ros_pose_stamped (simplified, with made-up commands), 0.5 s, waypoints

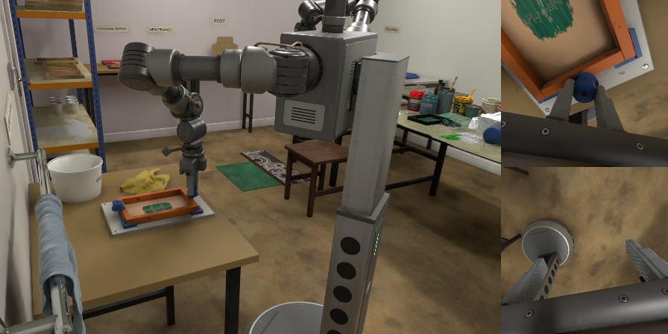R 326 -481 341, 0 0 -100, 0 -100 0, 110. L 409 191 59, 0 0 -100, 28 -96 0, 29. Base. Camera -336 1177 643, 44 -82 -37, -87 -49 4
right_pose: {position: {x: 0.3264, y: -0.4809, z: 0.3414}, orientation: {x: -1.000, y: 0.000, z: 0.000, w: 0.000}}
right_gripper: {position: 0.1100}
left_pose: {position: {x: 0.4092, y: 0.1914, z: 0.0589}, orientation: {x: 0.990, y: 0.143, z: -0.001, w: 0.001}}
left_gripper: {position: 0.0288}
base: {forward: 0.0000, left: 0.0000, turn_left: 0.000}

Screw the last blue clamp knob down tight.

right_pose: {position: {x: 0.3263, y: -0.4810, z: 0.3415}, orientation: {x: -1.000, y: 0.000, z: 0.000, w: 0.000}}
left_pose: {position: {x: 0.4093, y: 0.1912, z: 0.0588}, orientation: {x: 0.908, y: 0.418, z: 0.000, w: 0.000}}
left_gripper: {position: 0.0418}
